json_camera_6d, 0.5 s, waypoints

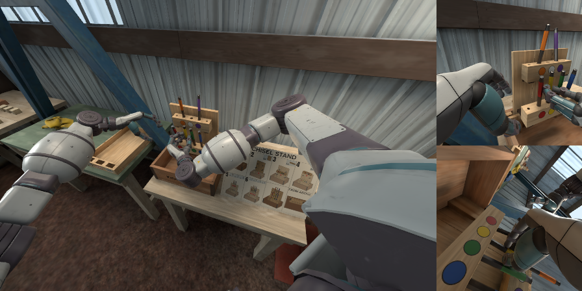R -169 -41 753, 25 -68 69, -97 -16 19, 15, tips 22 40 153, 30 76 155, 5 76 155. L -337 -74 763, 63 52 57, -37 85 -37, 69, tips 21 -13 153, 30 -102 154, 6 -103 154. Base. Head -32 44. Camera 735, 0 -72 -69
{"right": {"position": [-0.169, -0.041, 0.753], "rotation": [0.020, 0.711, 0.702, -0.969, -0.159, 0.189], "gripper": 0.015, "thumb": [0.022, 0.040, 0.153], "index": [0.030, 0.076, 0.155], "middle": [0.005, 0.076, 0.155]}, "left": {"position": [-0.337, -0.074, 0.763], "rotation": [0.679, -0.022, -0.734, -0.372, 0.851, -0.370], "gripper": 0.069, "thumb": [0.021, -0.013, 0.153], "index": [0.030, -0.102, 0.154], "middle": [0.006, -0.103, 0.154]}, "base": [0.000, 0.000, 0.000], "head": [-0.560, 0.766]}

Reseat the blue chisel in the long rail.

{"right": {"position": [-0.162, -0.011, 0.726], "rotation": [0.030, 0.698, 0.716, -0.984, -0.107, 0.145], "gripper": 0.017, "thumb": [0.022, 0.039, 0.153], "index": [0.030, 0.077, 0.155], "middle": [0.005, 0.077, 0.155]}, "left": {"position": [-0.337, -0.074, 0.763], "rotation": [0.679, -0.022, -0.734, -0.372, 0.851, -0.370], "gripper": 0.069, "thumb": [0.021, -0.013, 0.153], "index": [0.030, -0.102, 0.154], "middle": [0.006, -0.103, 0.154]}, "base": [0.000, 0.000, 0.000], "head": [-0.560, 0.766]}
